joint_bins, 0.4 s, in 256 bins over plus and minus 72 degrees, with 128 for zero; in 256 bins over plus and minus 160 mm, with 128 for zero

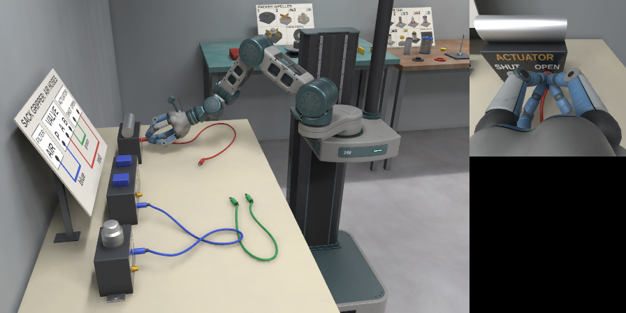R joints 55 75 54 100 -43 -27 94, -55 -702 58, 1 -93 -38, -71 26 -66, 7, tips 0 -10 155, 8 0 154, 0 16 155, -15 0 155. Torso joints 590. Base. Camera 1520 -608 747, -88 13 -45, 14 99 0

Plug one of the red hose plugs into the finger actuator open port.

127 130 127 130 127 128 126 16 128 115 133 145 128 136 128 144 136 113 128 136 128 128 128 128
